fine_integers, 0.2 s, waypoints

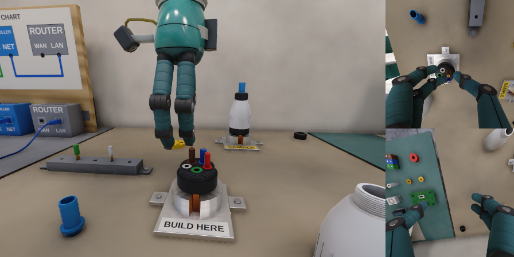R 449 -309 1060, 0 -1 -100, 13 99 -1, 83, tips 0 -51 145, 12 49 147, -12 50 147. L 419 44 955, 0 0 -100, 100 -7 0, 21, tips 0 15 145, 12 -31 146, -12 -14 147. Base. Head 6 14. Camera 196 9 1015, 96 9 -25, 10 -100 0
44922,-30907,105965,-2095,-31305,89,8338,0,-5102,14540,1152,4933,14661,-1152,4959,14662,41884,4379,95472,-22963,-21384,14,2078,0,1503,14534,1151,-3133,14640,-1152,-1438,14676,0,0,0,973,2499

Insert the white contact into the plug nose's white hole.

44918,-30858,105941,-2096,-31302,96,8341,0,-5124,14538,1152,4969,14659,-1151,4997,14661,43275,7629,96872,-22775,-21583,15,2121,0,1458,14497,1151,-3148,14637,-1151,-1418,14683,-23,-16,-2,979,2500
